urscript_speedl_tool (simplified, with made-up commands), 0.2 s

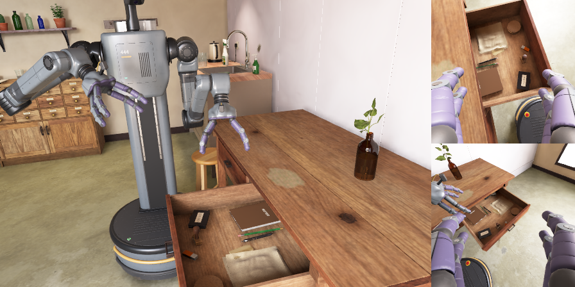R -324 251 1002, 67 63 -38, -50 1 -87, 151, tips 22 -87 176, 22 87 176, -22 87 176, -22 -87 176. L 13 444 1099, 2 88 -48, -100 4 3, 151, tips 22 88 176, 22 -88 176, -22 -88 176, -22 88 176. Camera 765, -2 36 93, 100 5 0

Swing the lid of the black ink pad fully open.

right: speedl(in_tool([0.000, 0.000, 0.000, 0.00, 0.00, 0.00]), a=5)
right: rq_move(0)
right: set_thumb([0.000, 0.000, 0.000])
right: set_index([0.000, 0.000, 0.000])
right: set_middle([0.000, 0.000, 0.000])
right: set_ring([0.000, 0.000, 0.000])
left: speedl(in_tool([-0.021, 0.021, 0.019, -0.10, -0.04, -0.15]), a=5)
left: rq_move(0)
left: set_thumb([0.000, 0.000, 0.000])
left: set_index([0.000, 0.000, 0.000])
left: set_middle([0.000, 0.000, 0.000])
left: set_ring([0.000, 0.000, 0.000])
